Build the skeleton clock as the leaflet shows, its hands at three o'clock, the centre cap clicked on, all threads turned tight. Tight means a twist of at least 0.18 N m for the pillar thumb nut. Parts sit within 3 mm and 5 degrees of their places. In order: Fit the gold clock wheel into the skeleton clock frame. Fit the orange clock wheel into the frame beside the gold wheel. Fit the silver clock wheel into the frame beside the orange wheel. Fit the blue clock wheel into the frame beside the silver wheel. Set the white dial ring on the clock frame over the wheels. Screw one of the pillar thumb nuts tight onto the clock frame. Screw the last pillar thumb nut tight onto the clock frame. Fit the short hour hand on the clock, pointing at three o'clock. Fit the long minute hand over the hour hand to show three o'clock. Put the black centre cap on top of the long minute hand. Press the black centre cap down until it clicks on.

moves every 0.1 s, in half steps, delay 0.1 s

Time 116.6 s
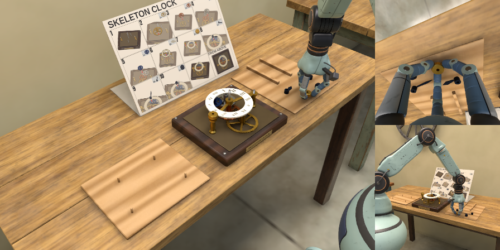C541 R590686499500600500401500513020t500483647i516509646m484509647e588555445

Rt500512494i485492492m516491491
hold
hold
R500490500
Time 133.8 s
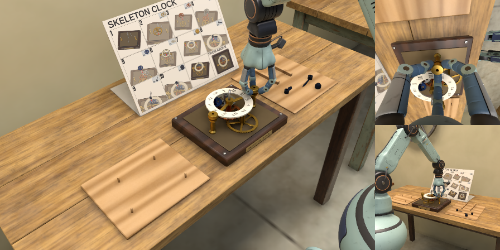C541 R543665479500600500507500400020t500483647i516508646m485510646e569541423

R500498500500598502500i487494494m511491494
R500498500500608502500t500510495i486493493m512490493
R500500500500610500500t500512494i484492492m514489492
R500500500498612500500t500513494i483491491m516488491
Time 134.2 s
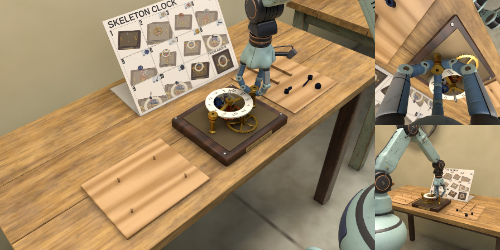C541 R543666478500600500439500421020t500483646i516509646m485510646e569541423

R500498500498612500500t500513493i482491490m516488490
R500498500500610500500
R500500500500610500500
R500498500500612500500
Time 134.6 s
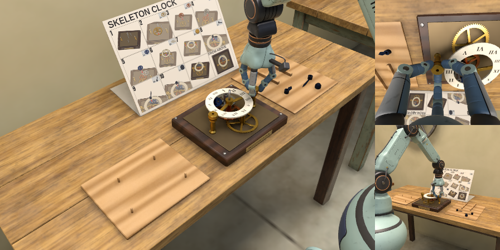C541 R543666478500600500400500493019t500483646i516509646m485510646e569541423

R500498500500610500500
R500498500500610502500
R502498500500610502500
R502498500500612500500
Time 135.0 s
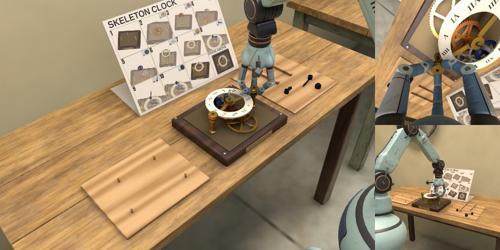C541 R543666478500600500428500569019t500483646i516509646m485510646e569541423

R500498500500612500500
R502498500500610502500
R502498500500610502500
R502500500498612500500m515487491
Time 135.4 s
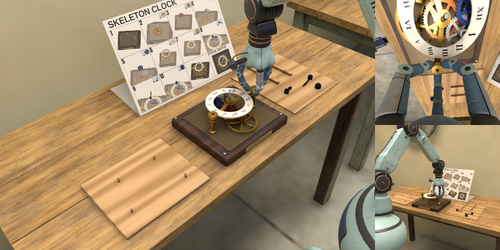C541 R543666479500600500502500600019t500483646i516508646m485509646e569541423

R500500500498614500500
R500498498500612500500
R502498498500612500500
R500500498500610500500
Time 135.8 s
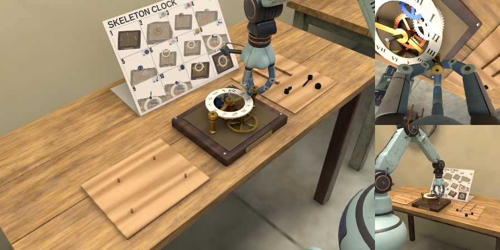C541 R543666479500600500576500565019t500483646i516508646m485509646e569542423

R500500498500612500500
R500498498500612500500
R500498498500610500500
R500500500500610500500
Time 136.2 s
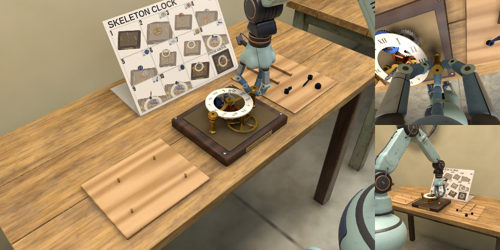C541 R543666479500600500597500476019t500482646i516508646m485509646e569542423

R500500500500608502500
R500498500500588500500
R500498500500566500500t500511495i487494493m511491493
R498500500500534500500t500504499i495498498m504497498
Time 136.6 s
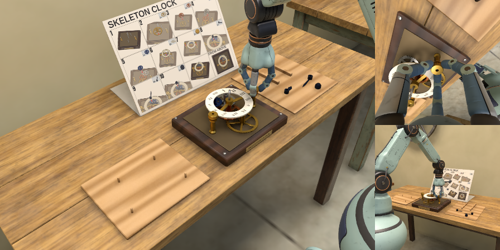C541 R543666479500600500565500424019t500482646i515508646m484509646e569542423

R498498500500502500500t500499500i501500500m499501500
R500498500500474500500t500497500i503501500m498501500
R500500500500452500500t500496500i504502500m497502500
R500500498500422500500
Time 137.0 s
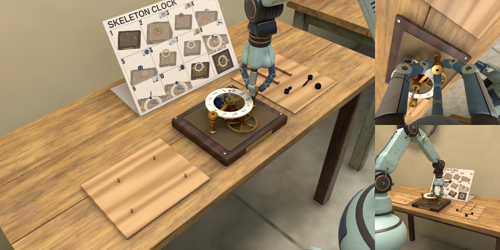C541 R543666479500600500569500427024t500480646i518509647m482510647e569541423

R500500498502394500500t500498500m497502500
R500498500502382500500t500499500i501501500m498501500
R500500500500382500500t500499500
R500500502500380500500t500499500
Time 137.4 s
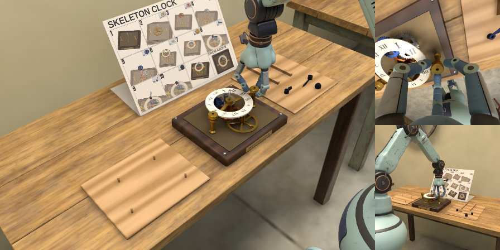C541 R543665478500600500600500508030t500477646i520511647m480512647e569541423

R500500500500380500500
R500500500500382498500
R500500500500382498500
R500500500500380500500i500501500
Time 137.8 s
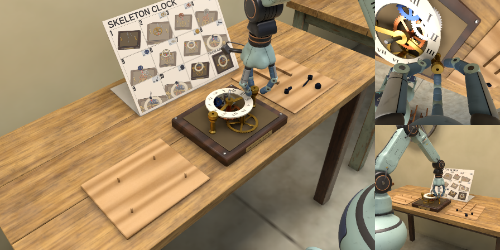C541 R543665479500600500565500576031t500477646i520511647m480512647e569541423

R500500500500382500500
R500500500500380500500
R500500500500382500500
R500500500500380500500
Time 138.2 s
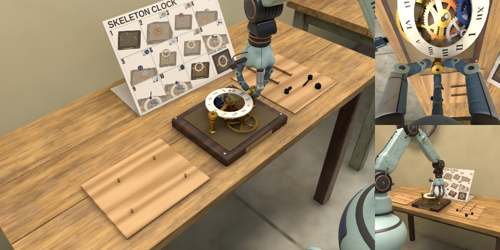C541 R543665478500600500481500598031t500476646i520512647m480512647e569541423

R500500500500382500500
R500500500500382500500
R500500500500380500500
R500500500500380500500
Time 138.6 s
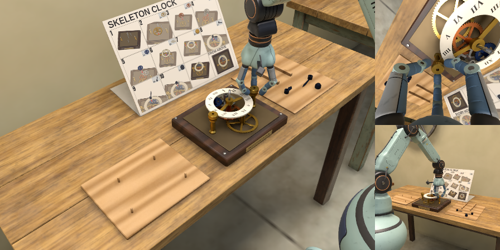C541 R543665478500600500411500546031t500476646i520512647m480512647e569541423

R500500500502382500500
R500500500502380498500
R500500500500380498500
R500500500500380500500
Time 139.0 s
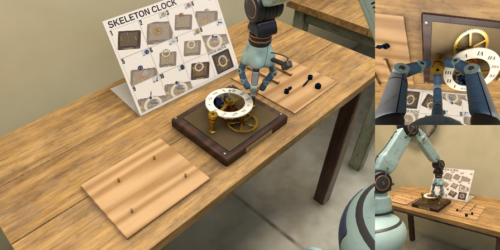C541 R543665478500600500408500460031t500476646i520512647m480512647e569541423

R500502500500380500500
R500502500500380500500
R500500500500386500500t500505500i496497500m504497500
R500500500502404500500
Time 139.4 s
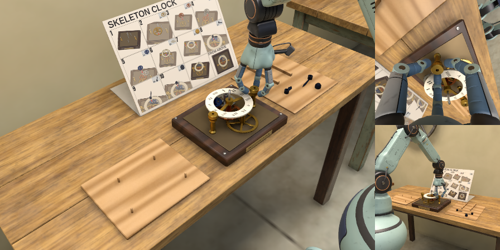C541 R543666479500600499475499403031t500477646i520512647m480512647e569542423

R500500500502426500500t500505500i496497500m504497500
R500500500500460500500t500505500i495497500m505498500
R500500500500488500500t500500499i495497500m501500500
Rt500503498i496498498m504498498
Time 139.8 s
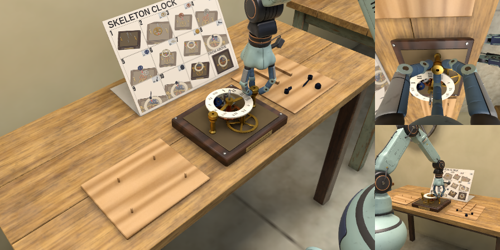C541 R543666479500600500519500402022t500481647i516509648m483509647e569541423

Rt500508496i490494494m511494494
R500500500500504500500t500513495i486492492m516492492
R500500500500524500500t500513495i486492492m516492492
R500500500500548500500i486492492m516492492
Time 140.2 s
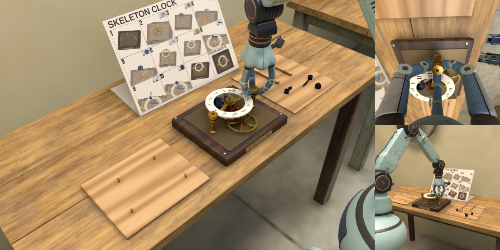C541 R543666479500600500512500401019t500482646i515508647m484509646e569541423

R500500498500576500500
R500500498500598500500i485492492
R500500500498610500500t500513494i483492491m516490491
R500498500498610500500t500514493i481491489m518489489
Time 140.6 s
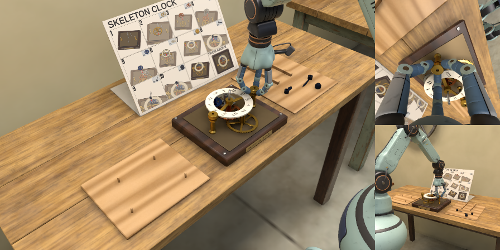C541 R543666479500600500446500416019t500482646i516508646m485509646e569542423

R500498500500610500500t500516492i479490488m519487488
R500500500500610500500t500517492i478490487m520487487
R500498500500610502500m520486487
R500498500500612502500t500516492
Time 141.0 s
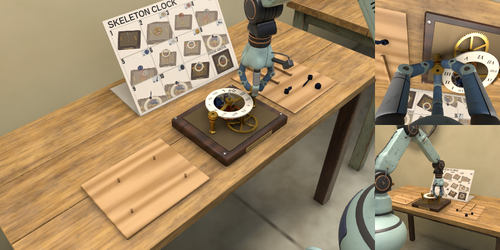C541 R543666479500600500404500473019t500483646i515508646m485509646e569542423

R500498500500610500500
R500498500500610500500
R500498500500610500500
R500498500500610500500
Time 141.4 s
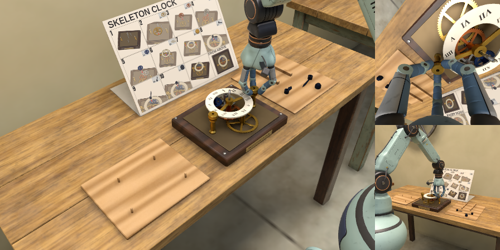C541 R543666478500600500416500554019t500483646i515508646m485509646e569541423

R500498502500610502500
R500498502500612502500
R500498500500612500500
R500498500500610500500
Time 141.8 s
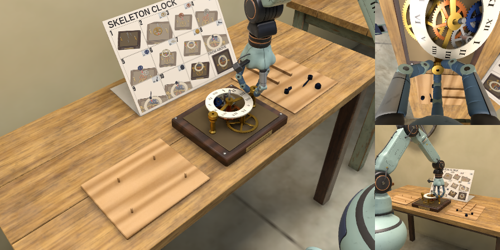C541 R543666478500600500494500600019t500483646i515508646m485509646e569542423

R502498500500610500500
R502498500500612502500i478491486
R502498500500612502500
R502498500500610500500
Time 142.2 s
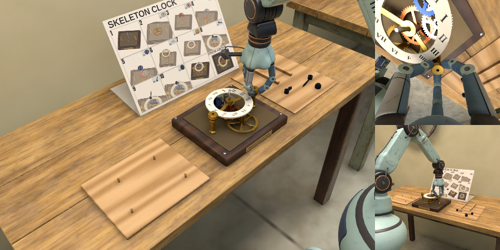C541 R543666478500600500562500578019t500483646i515508646m485508646e569541423

R502498500500610500500
R502498500500610500500
R502498500500610500500
R502498498500610500500
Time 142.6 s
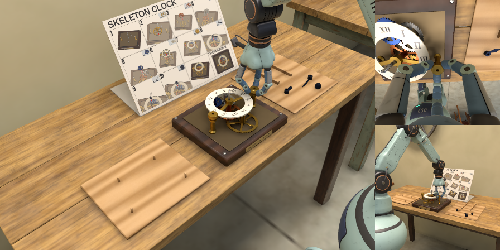C541 R543666479500600500600500496019t500482646i515508646m484508646e569542423

R502498498500612500500
R500498498500606500500
R500498498500590500500
R500498498500564500500t500513494i483493491m516490491
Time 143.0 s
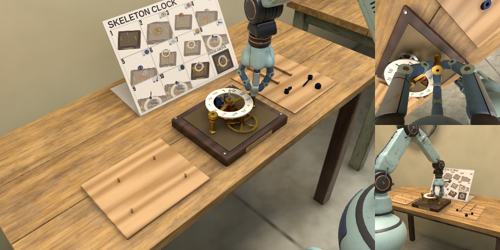C541 R543666479500600500574500433019t500482646i515508646m484508646e569542423

R500498498500534500500t500504498i494497497m505496497
R500498498500502500500t500499500i501500500m499501500
R500498500500474500500t500497500i502501500m497502500
R500498500500452500500t500496500i504502500m496502500
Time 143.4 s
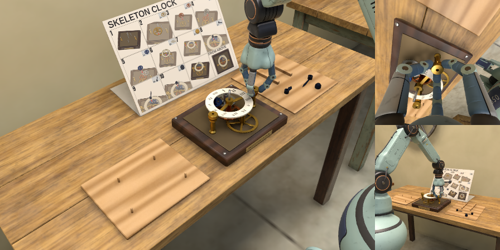C541 R543666479500600500562500421022t500480647i516509647m483508647e569541423

R500498500500422500500m497502500
R500498500500394498500i502502500
R500500500500384498500t500499500i502501500m499501500
R500500500500382500500t500499500i501501500m500501500
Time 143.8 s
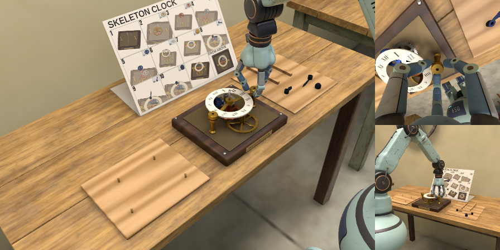C541 R543665479500600500597500474029t500477647i519511646m479511647e569541423

R500500500500382500500i501501500m500501500
R500500500500382500500
R500500500500380500500
R500500500500380500500
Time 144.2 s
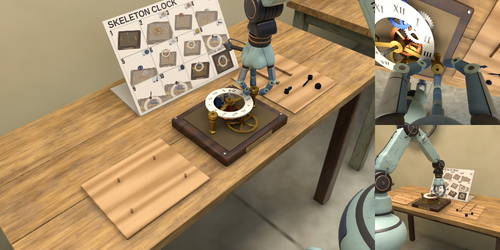C541 R543665479500600500581500559031t500476647i520512646m480511647e569541423

R500500500500380500500
R500500500500380500500
R500500500500382500500
R500500500500382498500
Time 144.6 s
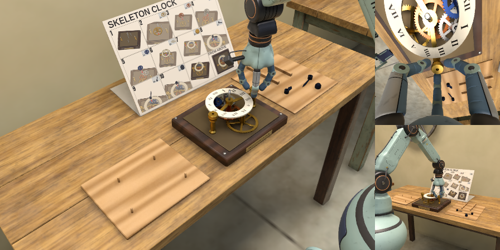C541 R543665479500600500504500600031t500476647i521512647m480511647e569541423

R500500500502380498500
R500500500500380500500
R500500500500382500500
R500500500500382500500
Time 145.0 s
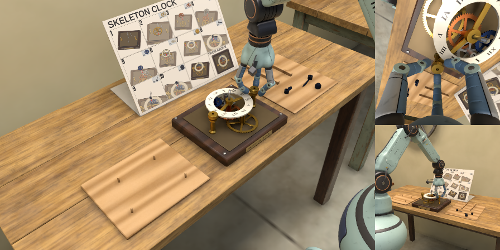C541 R543665479500600500424500565031t500476647i521512647m480511647e569541423

R500500500500380500500
R500500500500382500500
R500500500500382498500
R500500500502382498500
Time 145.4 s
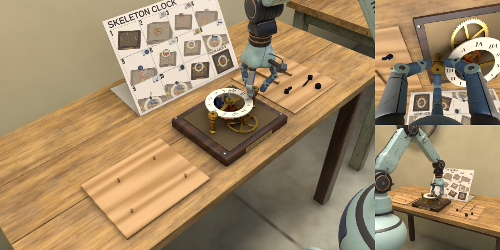C541 R543665479500600500404500471031t500476647i521512647m480511647e569541423

R500500500502380500500
R500500500500382500500
R500502500500382500500
R500502500500386500500t500505500i496498500m504498500
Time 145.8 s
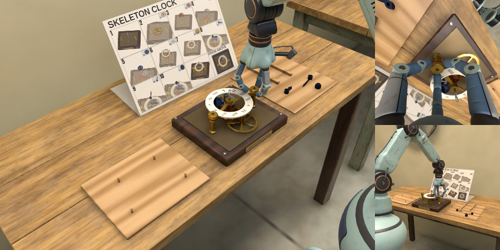C541 R543665479500600500454500411031t500476647i521512647m480511647e569541423

R500500500500404500500
R500500500500426500500t500505500i496498500m505498500
R500500500500458500500t500505500i496497500m505498500
Rt500503500i496497500m501500500
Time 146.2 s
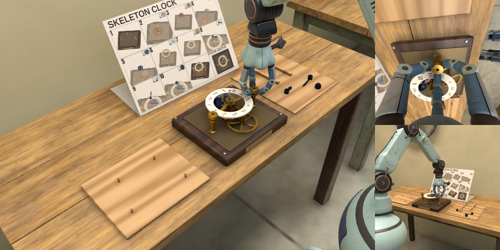C541 R543666479500600500517500401023t500481647i517510647m483510647e569542423

Rt500504498i496497498m505497497
Rt500510495i488492493m514492493
R500500500502504500500t500513493i485491490m517490490
R500500500502524500500t500512494i486491491m516491491
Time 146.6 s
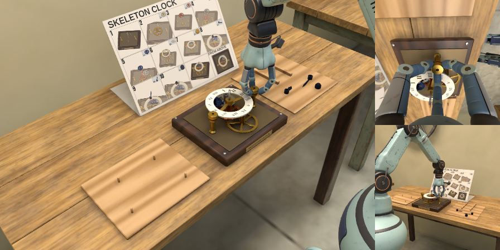C541 R543666479500600500518500402020t500482647i515509646m484509647e569542423

R500500500500550500500i486491492
R500498500498580500500m514491492
R500498500500602500500
R500498500500614500500t500512494i485491492m515490491
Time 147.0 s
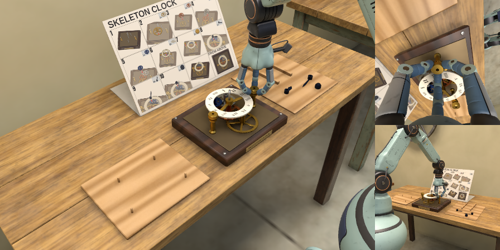C541 R543666479500600500473500404019t500483646i515509646m485510646e569542423

R500498500500614500500t500514493i483490490m517488490
R502498500500616500500t500516492i481489488m519487488
R502498500500614502500i480488487
R500498500500616502500i480488488
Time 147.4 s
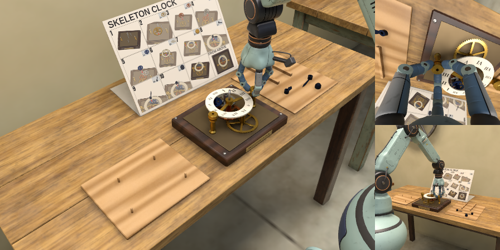C541 R543666479500600500409500458019t500483646i515509646m485509646e569541423

R500498500498614500500
R500498500498604500500
R500498500500588500500
R500498500500572500500
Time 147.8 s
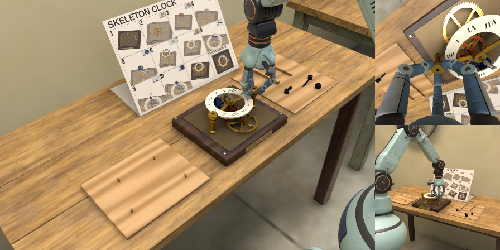C541 R543666479500600500407500536019t500483646i515509646m485509646e569542423

R500498500500560502500t500514493i484490490m516488490
R502498500500554502500t500512494i486491492m514489492
R500498500500552500500i487492492m513490492
R500498500500552500500
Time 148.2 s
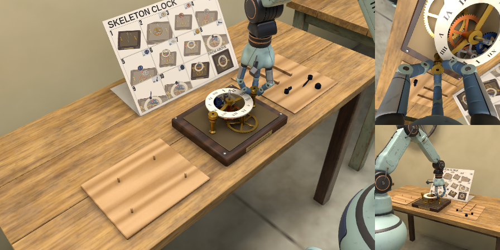C541 R543666479500600500433500574019t500483646i515509646m485509646e569542423

R500498498500552500500
R500498498500552500500
R500498500500552500500
R500498500500552500500
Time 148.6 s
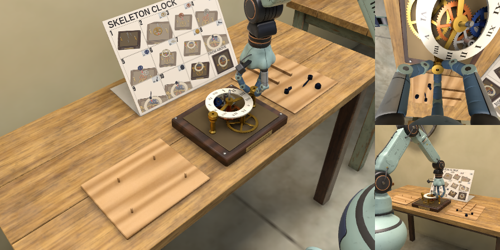C541 R543666479500600500472500596019t500483646i515509646m485509646e569542423

R500498500500552500500
R500498500500554500500
R500498500500552502500
R500498500500552502500
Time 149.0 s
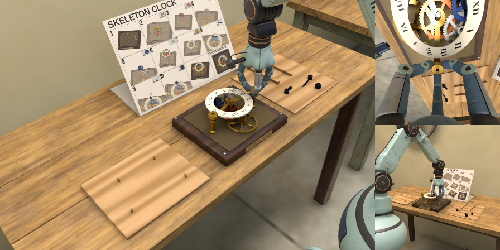C541 R543666479500600500506500600019t500483646i515509646m485509646e569542423

R500498500500552500500m513489492
R500498500500554500500
R500498500500552500500
R500498500500552500500
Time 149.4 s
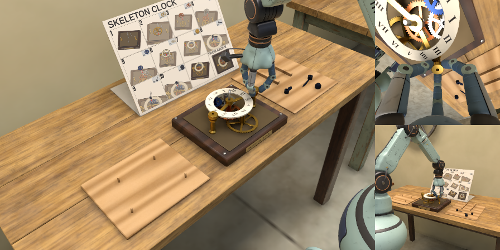C541 R543666479500600500544500590019t500482646i516508646m485509646e569542423

R500498500500554500500t500514493i483492491m514487491
R500498500500552500500t500516492i480492489m516486489
R500498500500552500500t500517492i478491488m517484488
R500498502500554500500t500517491i477492487m517487488
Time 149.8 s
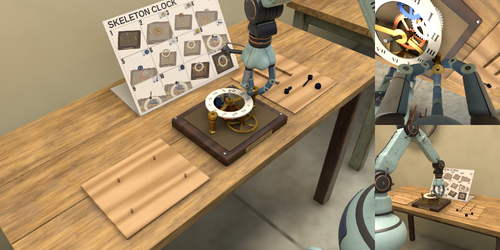C541 R543666478500600500576500566019t500483646i517507646m485507646e569542423

R500498502500552500500m517488489
R500498502502538500500
R500498502502526500500
R499498504500520500500i476494487m515487489
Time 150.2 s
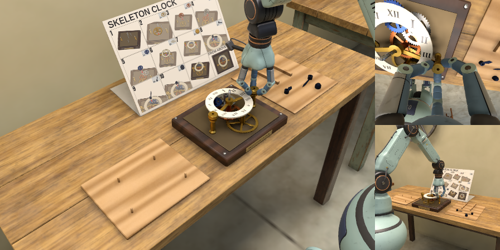C541 R543666478500600500592500538018t500483646i518506646m487508645e569541423

R499498504500518500500
R500500500500494500500i475495487m515486490
hold
hold
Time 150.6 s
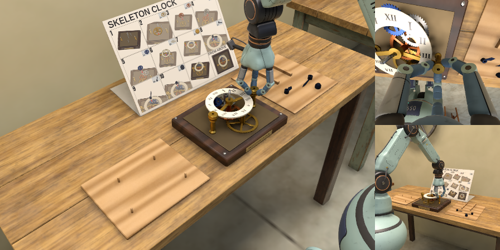C541 R543666478500600500593500536018t500484646i518507646m487508645e569541423

hold
Rt501516492i474495487
R502500500500512500500
R502500500500534500500
R502500502500548500500
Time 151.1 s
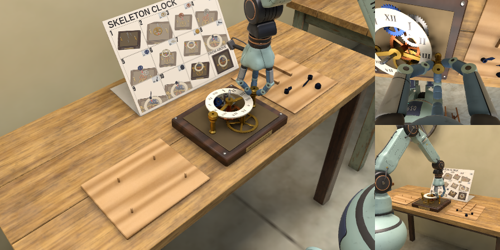C541 R543666478500600500595500530018t500483646i518507646m487508645e569541423

R502500502500554500500t501516492i473497486m514486490
R502500502500548500500
R502500498500534500500t501516492i472499486m514483489
R503500496500524500500
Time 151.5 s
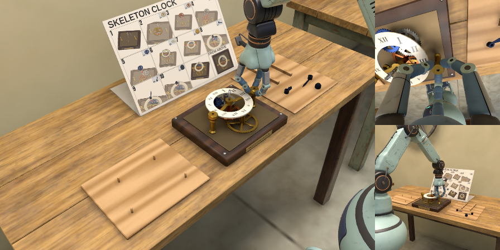C541 R543666479500600500600500496018t500484646i517505645m486511646e569542423

R503500496500520500500t501515492i473501487m515480488
R503500496500518500500
R503500496500518500500t501515492i472503487m514479488
R503500496500520500500t501515492i472504487m513478488
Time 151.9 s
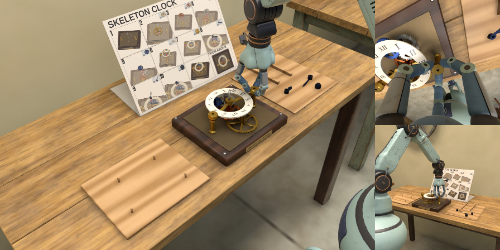C541 R543666479500600500598500483018t500484646i517504645m487512646e569541423

R500500500500494500500t501515492m513477487
Rt501515492
R500500498t501515492m513476487
Rt501515492
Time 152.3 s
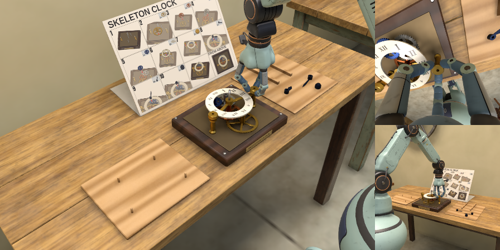C541 R543666479500600500599500484018t500484646i516505645m485511646e569542423

Rt501515492
Rt501508496i486500494m509490494
R501498496t500499500i499500500m501500500
R500496498t500498500i502501500m499501500
Rt500496500i503503500m496501500
Rt500494500i504506500m494502500
